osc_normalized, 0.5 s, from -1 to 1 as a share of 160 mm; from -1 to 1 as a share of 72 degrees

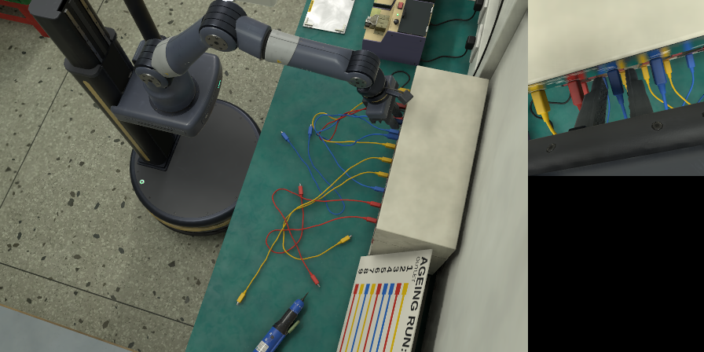R 752 -21 984, 45 -1 -89, 0 -100 1, 24. Base. Camera 754 -693 2248, -21 32 -92, 95 30 -11

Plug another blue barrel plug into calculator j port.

[-0.204, -0.011, 0.124, 0.010, 0.007, 0.121, 0.57, 0.000, 0.000, 0.000]
